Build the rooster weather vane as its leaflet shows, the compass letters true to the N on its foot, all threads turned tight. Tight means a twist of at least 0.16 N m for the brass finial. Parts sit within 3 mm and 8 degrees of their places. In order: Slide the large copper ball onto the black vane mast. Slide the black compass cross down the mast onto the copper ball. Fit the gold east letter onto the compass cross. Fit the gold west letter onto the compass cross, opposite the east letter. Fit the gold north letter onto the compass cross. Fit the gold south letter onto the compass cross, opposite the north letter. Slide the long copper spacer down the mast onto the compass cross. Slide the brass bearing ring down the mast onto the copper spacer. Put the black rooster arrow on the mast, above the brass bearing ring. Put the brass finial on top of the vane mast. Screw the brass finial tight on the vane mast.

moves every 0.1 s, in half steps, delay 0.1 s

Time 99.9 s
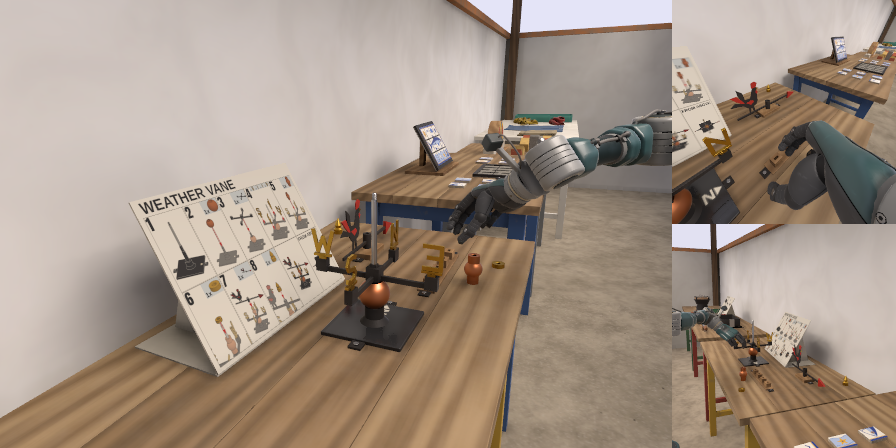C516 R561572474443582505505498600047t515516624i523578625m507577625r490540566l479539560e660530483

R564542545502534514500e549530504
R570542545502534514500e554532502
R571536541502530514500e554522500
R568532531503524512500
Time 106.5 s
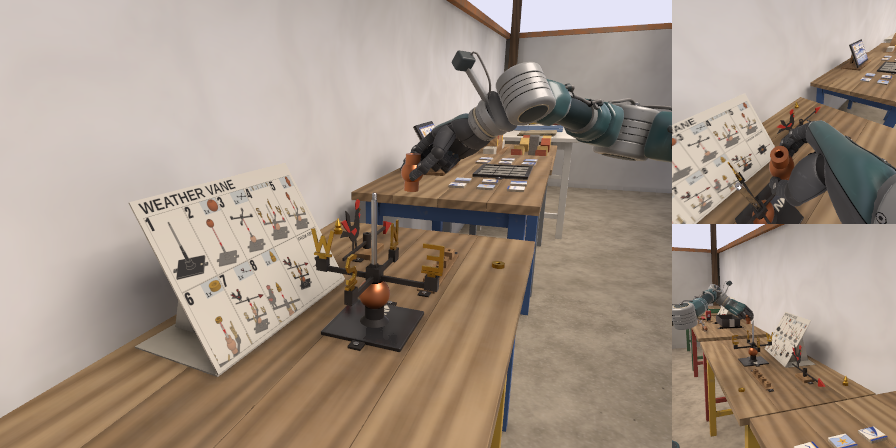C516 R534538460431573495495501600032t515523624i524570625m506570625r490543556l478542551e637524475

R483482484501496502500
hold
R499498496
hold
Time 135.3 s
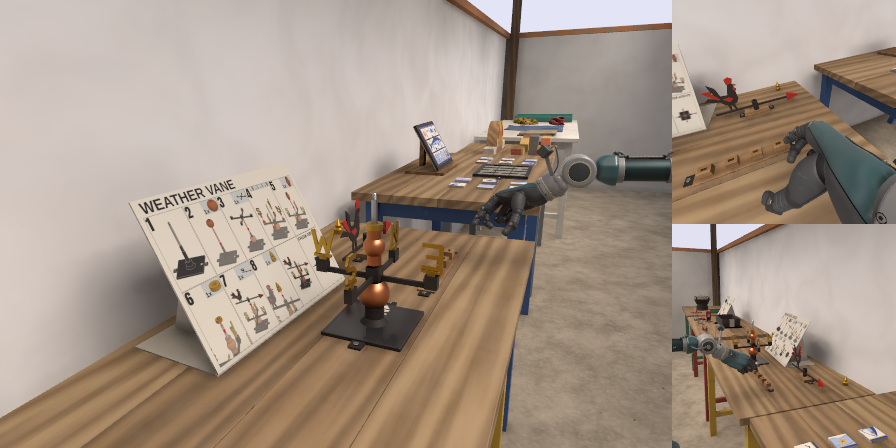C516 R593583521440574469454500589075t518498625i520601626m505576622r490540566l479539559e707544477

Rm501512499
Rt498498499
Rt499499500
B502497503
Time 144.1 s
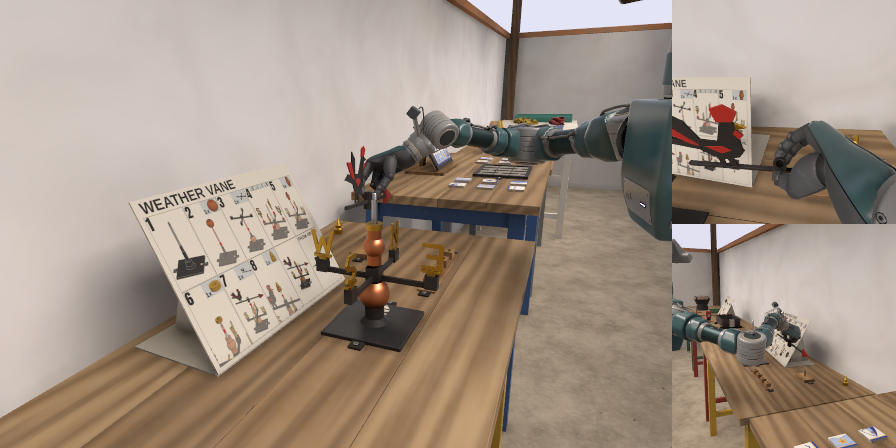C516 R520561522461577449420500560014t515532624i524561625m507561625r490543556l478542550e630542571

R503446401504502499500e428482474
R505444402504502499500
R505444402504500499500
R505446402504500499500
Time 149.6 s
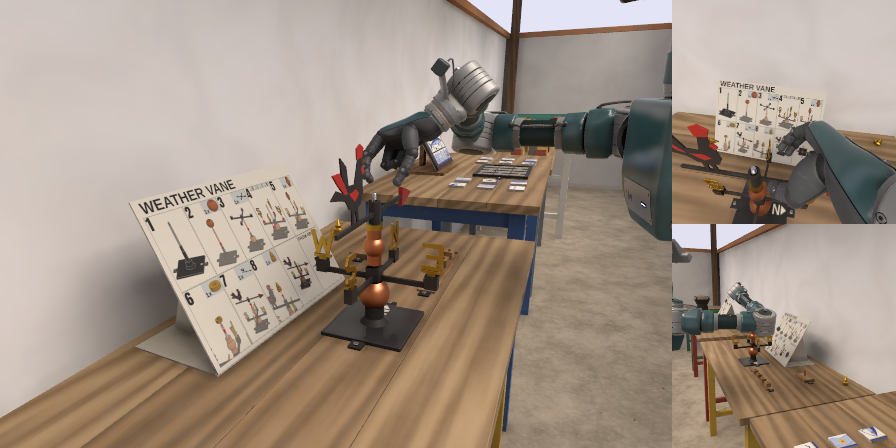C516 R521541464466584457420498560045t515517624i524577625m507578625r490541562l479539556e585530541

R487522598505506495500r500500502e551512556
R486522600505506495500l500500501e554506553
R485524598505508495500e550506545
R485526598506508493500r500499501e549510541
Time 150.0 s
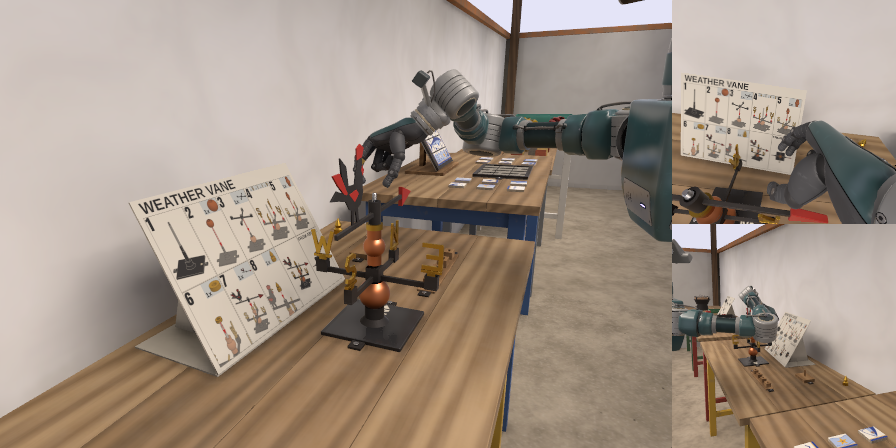C516 R518546485467586461422498563047t515516624i524577625m506578625r490541565l479539559e596532553

R485528598508508494500e546510536
R484526600508508494500e543506531
R487528598506508493500e539506525
R487528598506510493500e535502522
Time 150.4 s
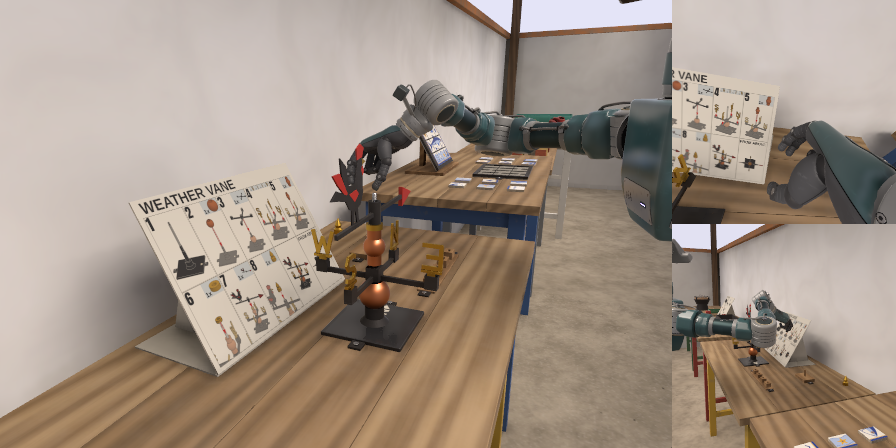C516 R515553507469589467426499567047t515516624i524577625m506578625r490540566l479539559e606534561

R487530598508510494500
R485528598508508494500
R485530598506508493500
R487532596506510493500
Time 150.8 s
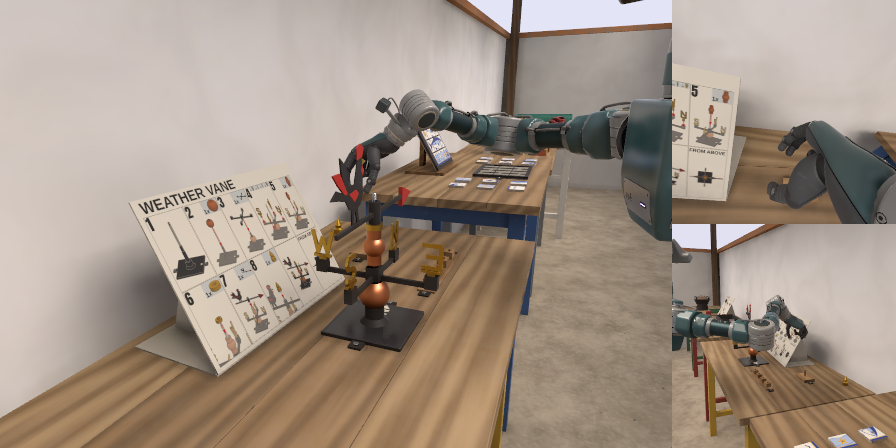C516 R512559530472592474430499572047t515516624i524577625m506578625r490540566l479539559e613535565

R489532597508510494500
R489534597508508494500
R489536597506508493500e507498504
R492538595506508493500
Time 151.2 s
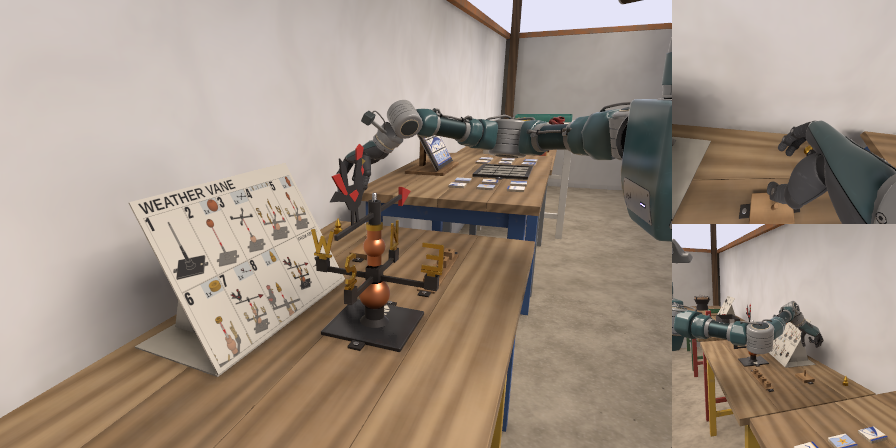C516 R509567552475595480435499576047t515516624i524577625m506578625r490540566l479539559e616536567

R492538595506508493500
R492542593504508493500
R492540593504508495500
R490536593505508495500
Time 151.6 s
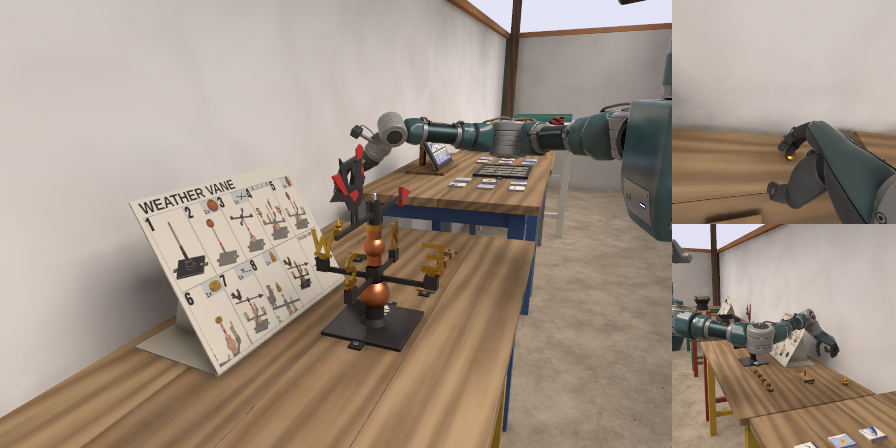C516 R508576574480597484439500580047t515516624i524577625m506578625r490540566l479539559e616537566

R490532587505506497500
R490526574505504497500
R491516556
R494508536502502499500
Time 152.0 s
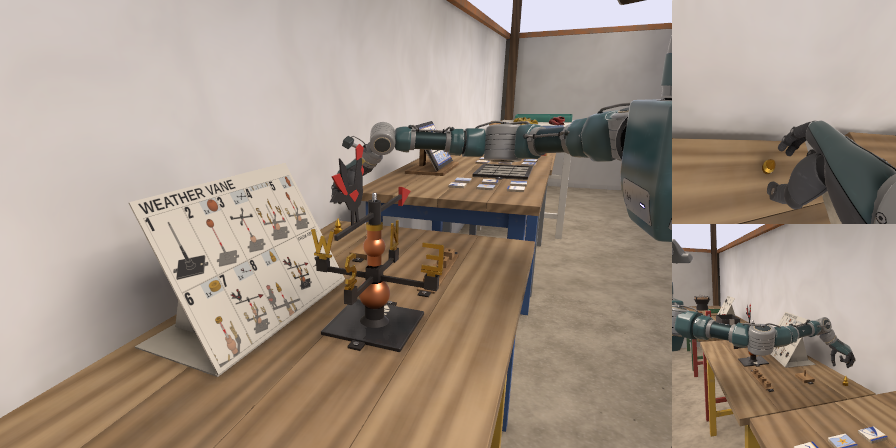C516 R506584593483598487443500582047t515516624i524577625m506578625r490540566l479539559e611539563

R500502516
hold
R501498496
hold
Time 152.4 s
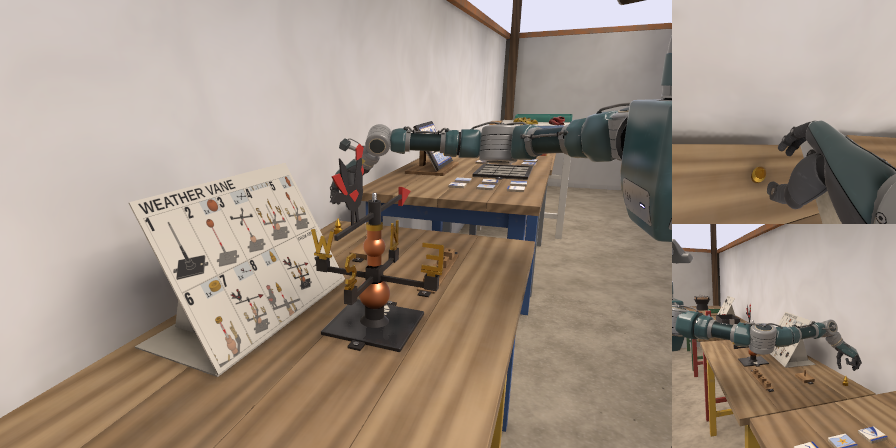C516 R505586599483598488444500583047t515516624i524577625m506578625r490540566l479539559e608539562

hold
hold
hold
R501496496
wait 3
R502510494
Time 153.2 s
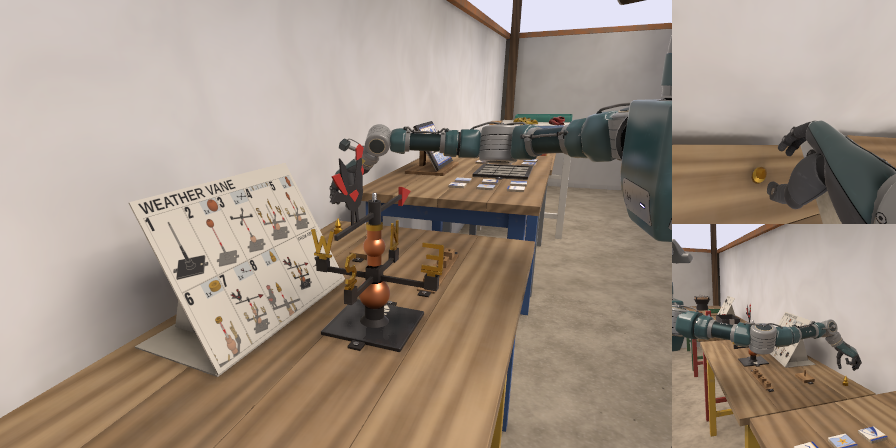C516 R505586598483598488444500583047t515516624i524577625m506578625r490540566l479539559e608539562

R500524494
R496540491499500502500e490510493
R493548490e487516488
R494550492e483522485
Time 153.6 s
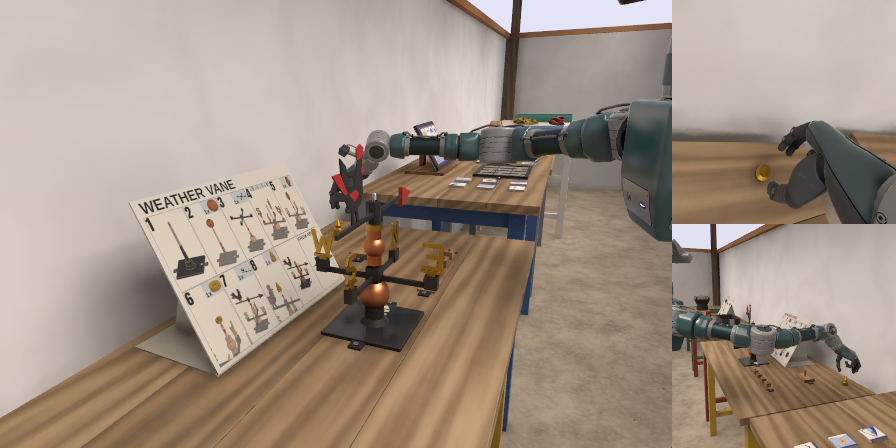C516 R504591597483598488444500583047t515516624i524577625m506578625r490540566l479539559e607541561

R494548490
R494538492
R496528493
R497520495
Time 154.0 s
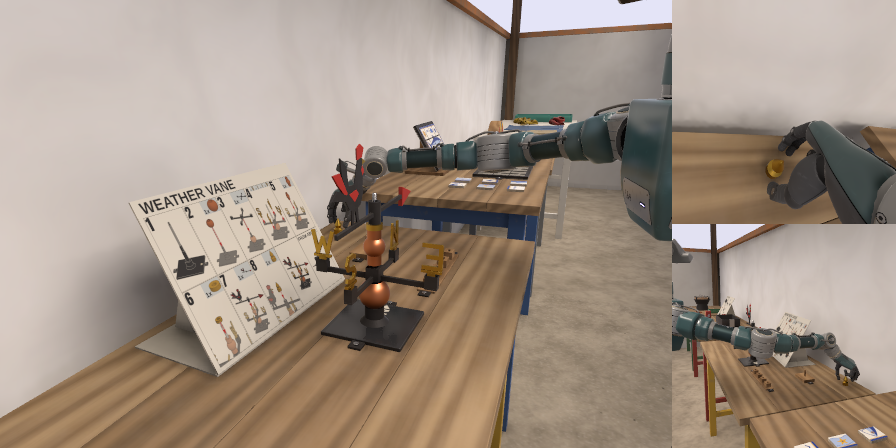C516 R503602596483598488444500583047t515516624i524577625m506578625r490540566l479539559e605545558

R499514496
R501508496
hold
hold
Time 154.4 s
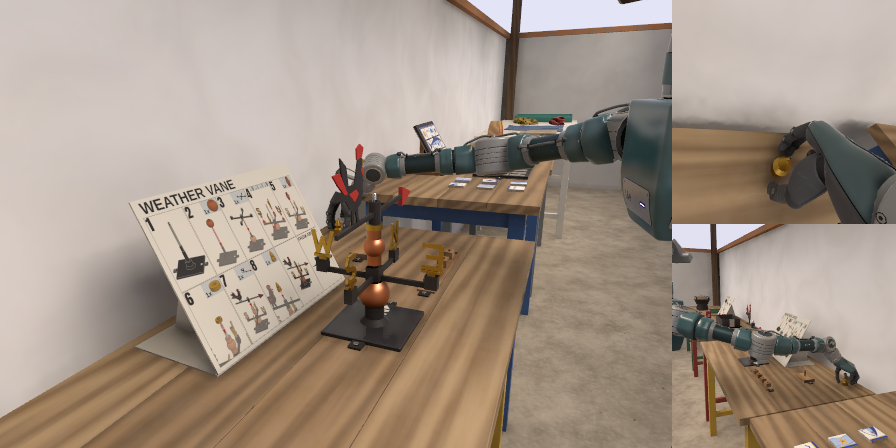C516 R502605596482598488444500583047t515516624i524577625m506578625r490540566l479539559e603546557

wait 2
R505498497t500506500i500494500m500495500
R505500495t500511500i500489500m500489500
R505500497t500512500i500488500m500488500
Rt500511500i500487500m500488500
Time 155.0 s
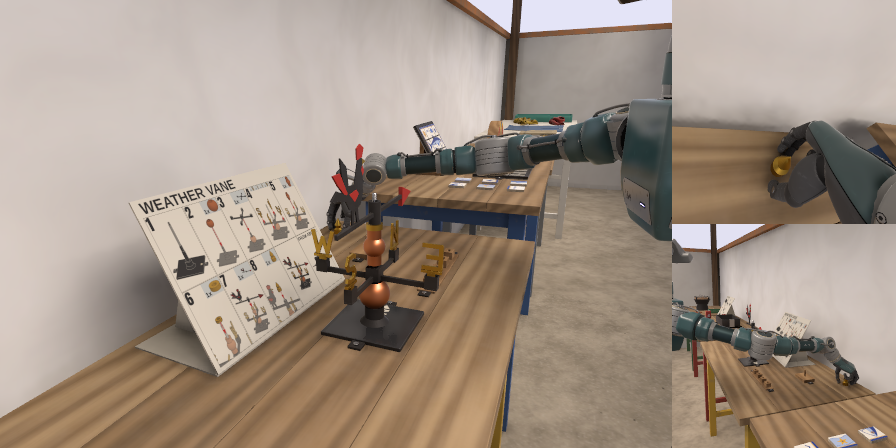C516 R502606596482598488444500583037t515520624i524572626m506573625r490540566l479539559e604547557

Rt500510500i500494500m500495500
R503498497t500499500i500498500m500499500
Rt500508497i499497498m500497498r500500499
Rt501515495i499492497m500493497r500500497l501501498
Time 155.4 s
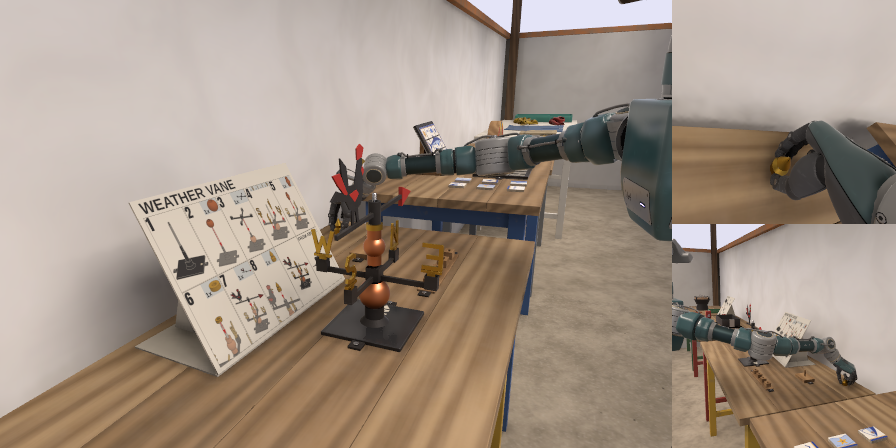C516 R502606596482598488444500583022t515527625i524564626m506566626r490540566l479539559e604547557

Rt502522493i498489496m499490496
Rr500500497l501501497
Ri498489496m499490496r500500497
Rl500500498
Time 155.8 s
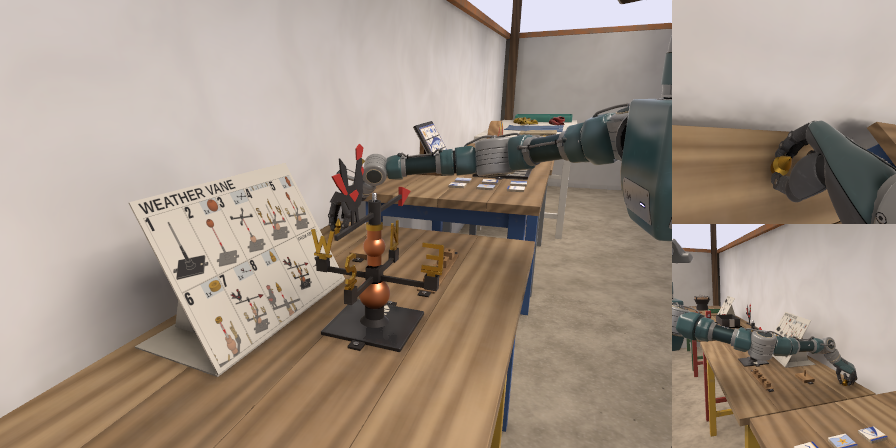C516 R502606596482598488444500583020t515529624i524563625m506564625r490540563l479540557e604547557

Ri498489497r500500497l500500498
hold
Rr500500497l500500498
R503494497
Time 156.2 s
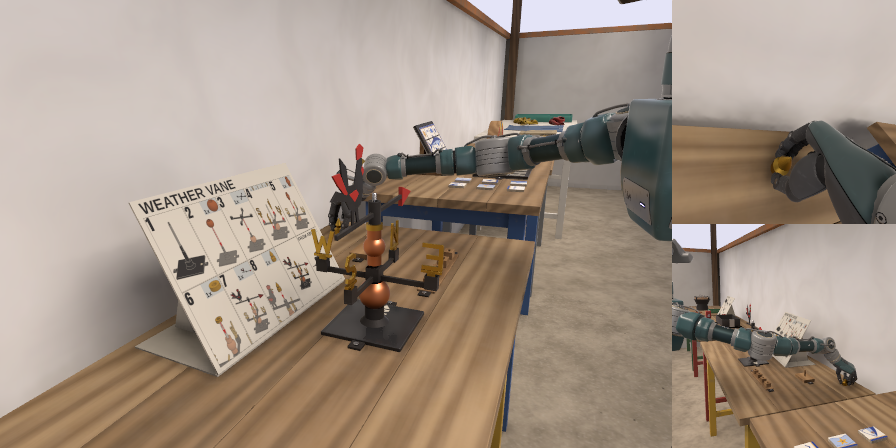C516 R502606596482598488444500583019t515529624i523563625m505564625r491540560l479540554e604547557

R503482497r499501498l500501498
R503470497
R502464492500498500500
R501464482500494500500r500501499l500501499
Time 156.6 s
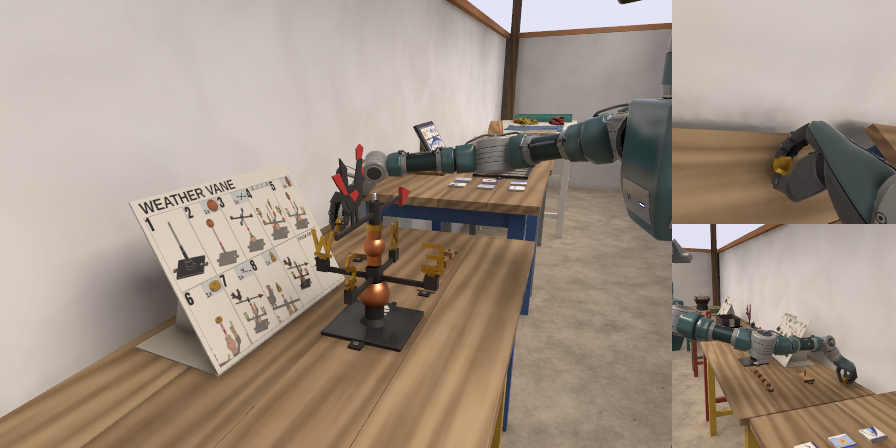C516 R502603596482598488444500583019t515529624i523563625m505564625r490541558l479541552e605546558

R498458464500490500500
R494448446500484500500
R490438431500476500500r500501499
R490434418500468500500e502476507
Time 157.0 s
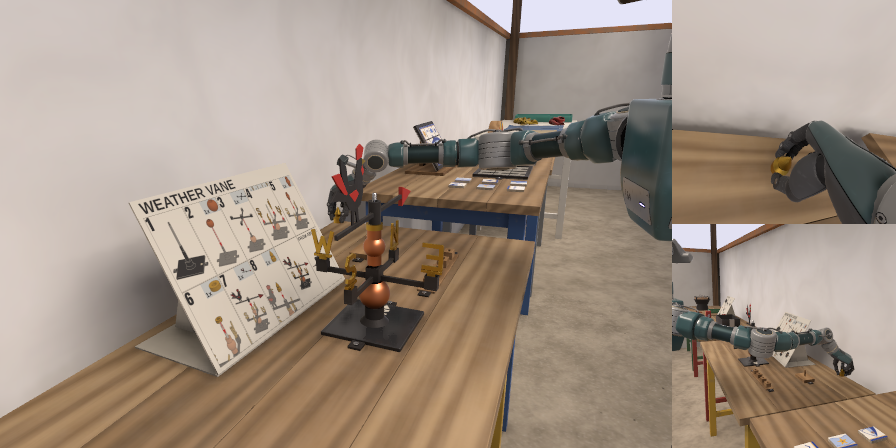C516 R501594589483598487438500578019t515529624i523563625m505564625r490541557l478542552e607543560

R490436416501464498500e499472504
R491438421501464498500
R492442425500462500500
R491444427500462500500
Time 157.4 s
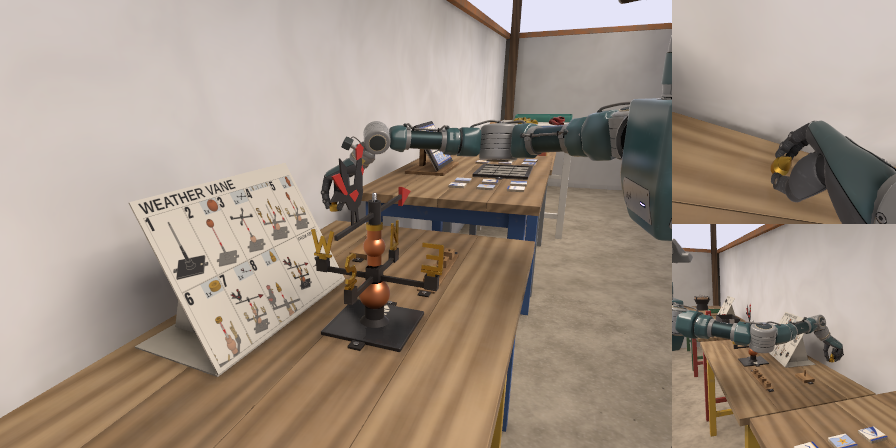C516 R499581572488598484420500560019t515529624i523563625m505564625r490542556l478542551e607538561

R493446429500462500500
R495448430500462500500
R494450432500462500500
R494452432501462498500
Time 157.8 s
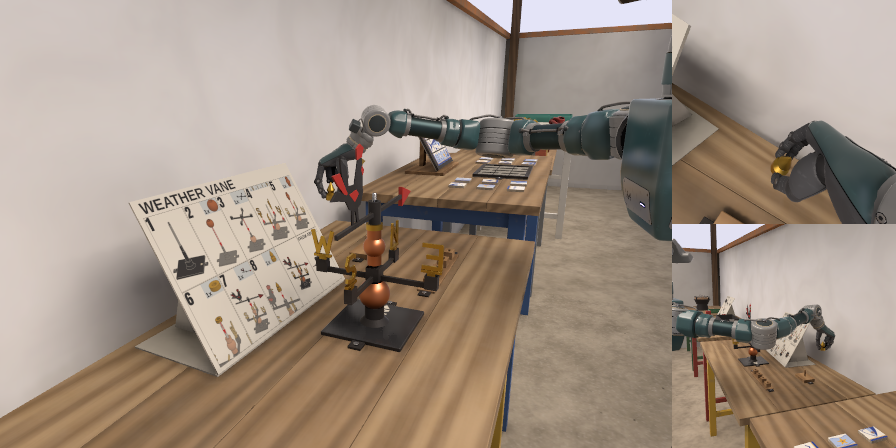C516 R497569557492598481406499535019t515529624i523563625m505564625r490542556l478542551e605535560

R494452432500464500500
R493450429500464500500
R492452431500462500500
R491454429500462500500e461476468
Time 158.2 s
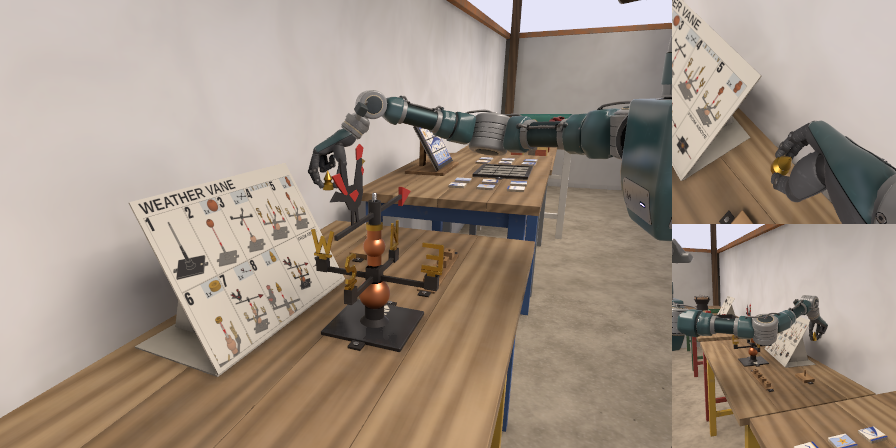C516 R495559542498598480400499508019t515529624i523563625m505564625r490542556l478542551e599532556

R488458424501462498500e461472462
R483456420501464498500
R476456414500464500500
R473456411500464500500
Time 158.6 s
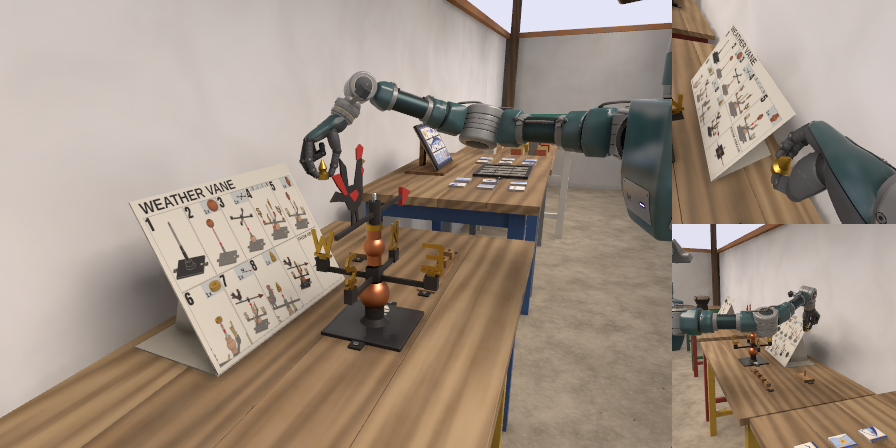C516 R491550527504598480402500479019t515529624i523563625m505564625r490542556l478542551e591526548

R472458415500468500500
R474460424502474501500
R481470443502482501500
R488478461500488500500
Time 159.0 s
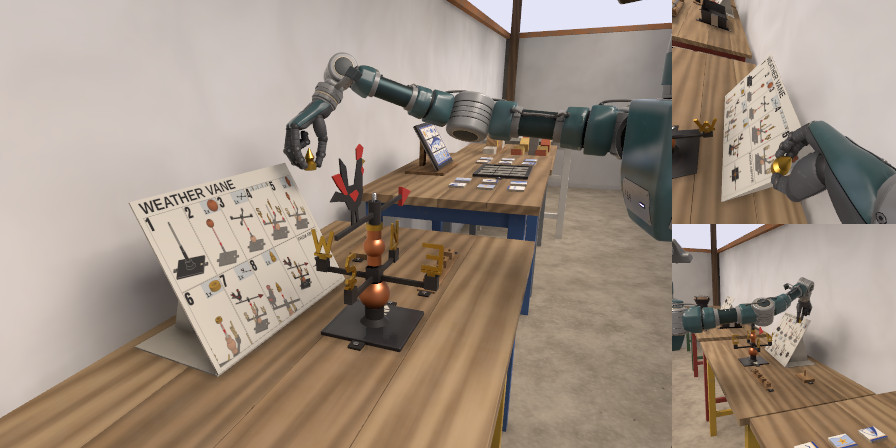C516 R485541509509598481410500456019t515529624i523563625m505564625r490542556l478542551e579518531

R495488480
hold
hold
hold
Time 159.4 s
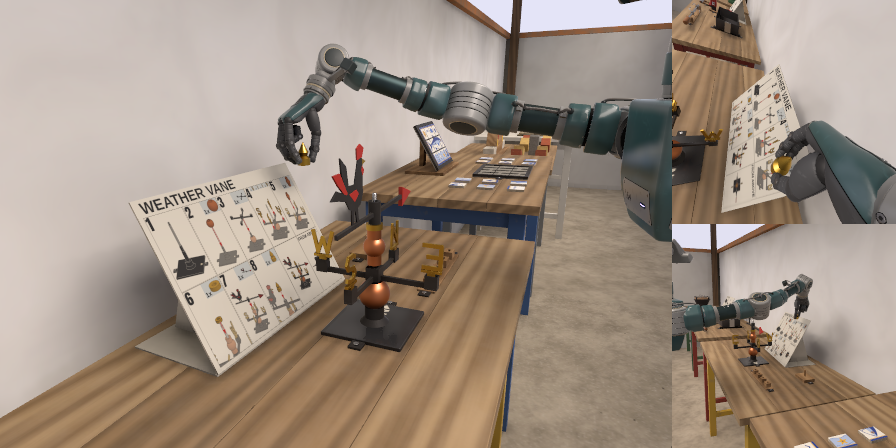C516 R483538504510598481413500451019t515529624i523563625m505564625r490542556l478542551e576514523

hold
R505500497
hold
R505500497
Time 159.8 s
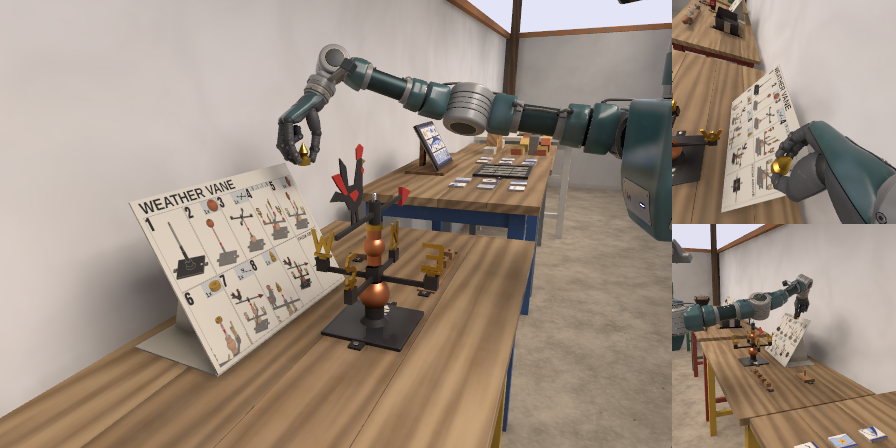C516 R483539504510598481413500452019t515529624i523563625m505564625r490542556l478542551e576515524

hold
hold
hold
B498501501
B491507501
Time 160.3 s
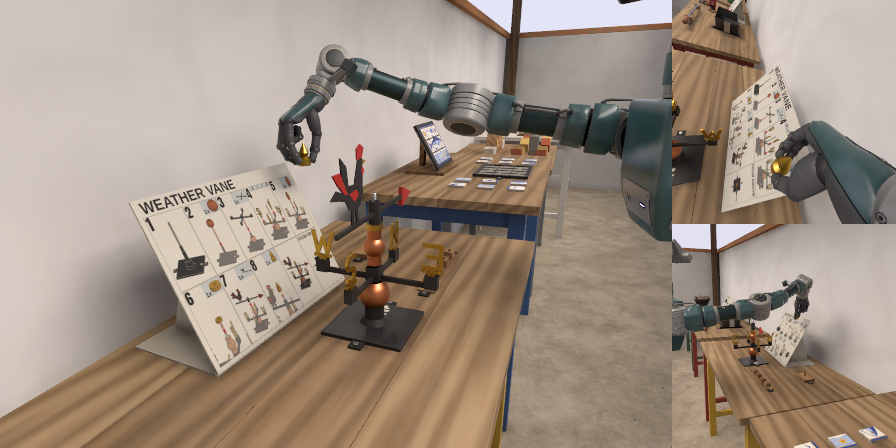C516 R483539504510598481413500452019t515529624i523563625m505564625r490542556l478542551e576515524

B480517500
B469526499
B461533499
B455537500
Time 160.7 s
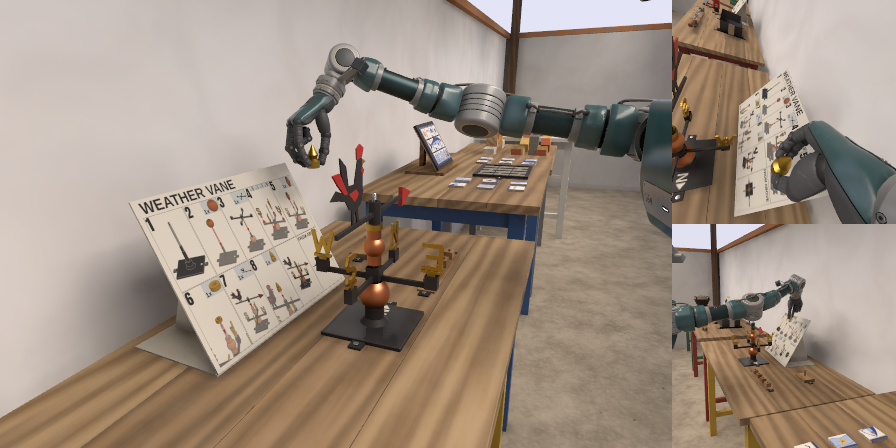C516 R490539494510598481413500451019t515529624i523563625m505564625r490542556l478542551e582515516

Rt501520493i499488496m501491497r500501500l500500499 B453539500
B453539499
B455538499
B460534499
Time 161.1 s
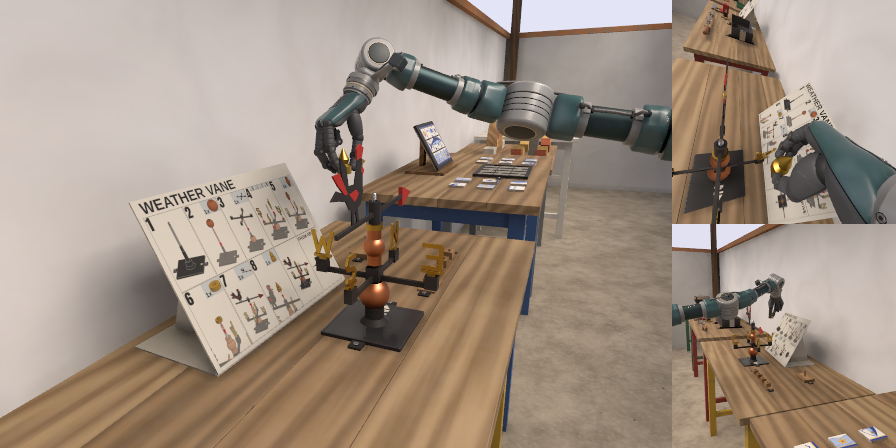C516 R506539472510598481412500452019t514529624i524563625m507565625r490543556l478542551e597515495

B467527500
Rt504520494m499490496 B476519500
B487511500
hold
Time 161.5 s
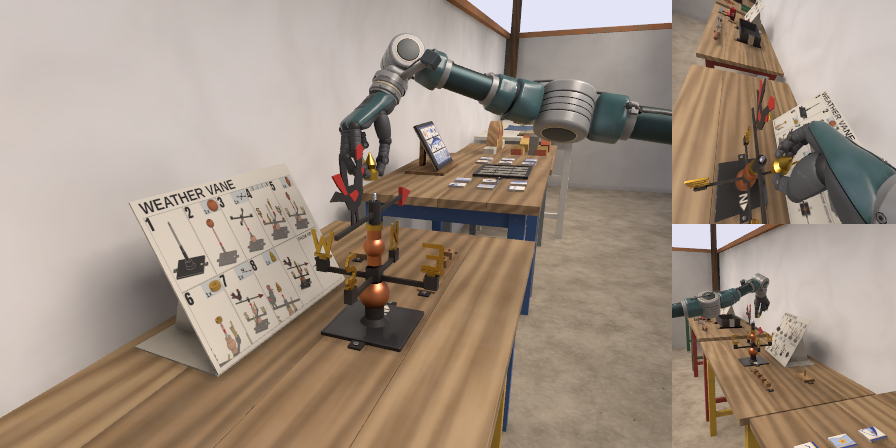C516 R516539458510598482412500452019t514529624i524562625m507565625r490543556l478542551e608515479

hold
hold
hold
hold
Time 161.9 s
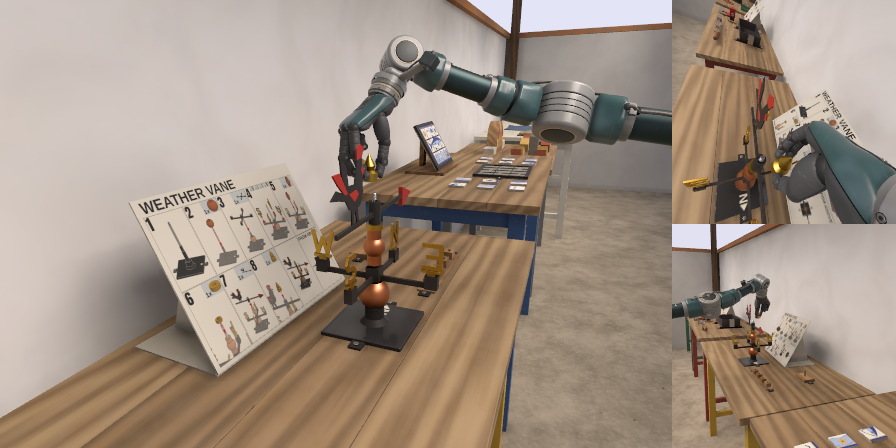C516 R515539459510598481412500452019t514529624i524562625m506564625r490543556l478542551e609515478

hold
Rt505520493
hold
hold
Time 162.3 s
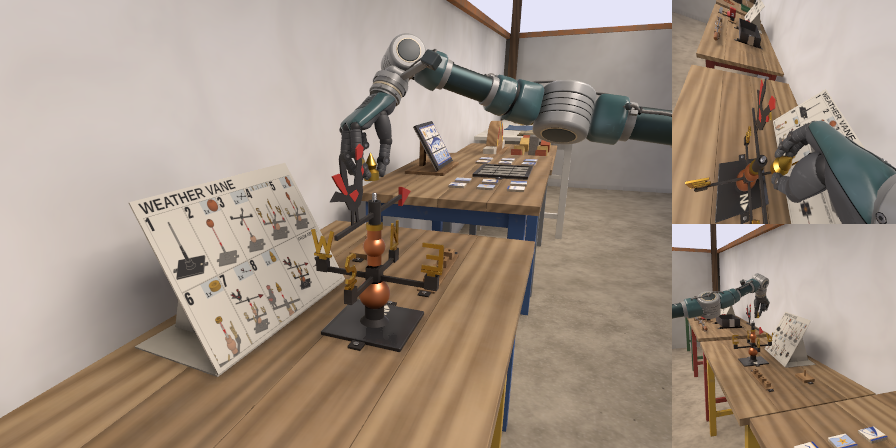C516 R516539458510598481412500452019t515529624i524563625m506564625r490543556l478542551e609515478

R507500483
R508500471501500502500
R508504465501500504500
R505510466500500506500
